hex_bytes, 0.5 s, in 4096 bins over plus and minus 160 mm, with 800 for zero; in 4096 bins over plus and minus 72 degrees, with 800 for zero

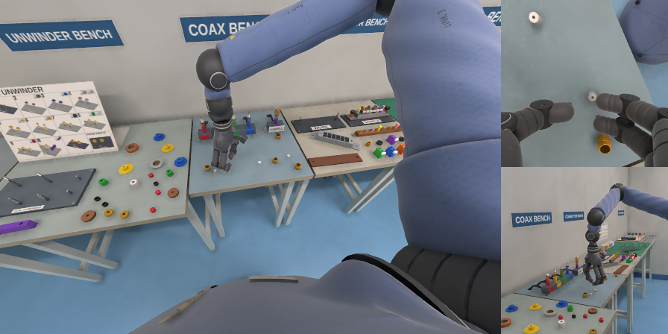R -92 519 464, 0 100 0, -37 0 -93, 24, tips 0 -24 159, 15 23 160, -15 22 160. Base. Camera 566, 0 77 64, 100 0 0

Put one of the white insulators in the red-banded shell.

8198518818017FA805E718008468008007BE8018007C5801800800800
